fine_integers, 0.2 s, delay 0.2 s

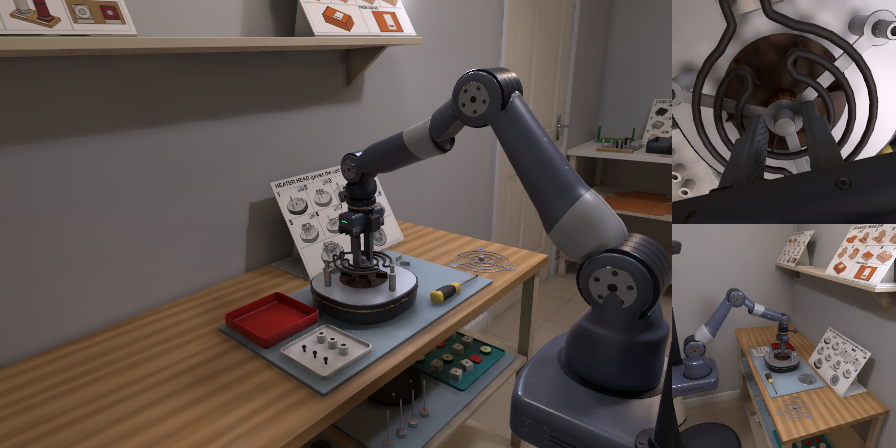R 608 5 128, 1 0 -100, -2 -100 0, 30. Base. Camera -108 803 571, 67 -67 -31, -72 -69 -5
60806,527,12843,-31391,294,-104,2971,0,0,0

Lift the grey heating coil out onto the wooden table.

60751,516,12839,-31383,294,-224,0,4,8,-1
